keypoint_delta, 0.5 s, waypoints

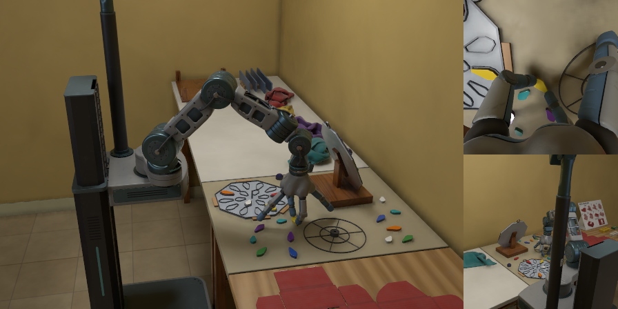R 206 860 1393, 0 100 0, 24 0 -97, 28, tips 0 -24 157, 120 0 142, 0 24 157, -120 0 142. Base. Camera 884, 0 42 91, 100 0 0

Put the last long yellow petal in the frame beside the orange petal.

R498487503502499485496499514t500506498i487500510m500491497r513500510 B500500500
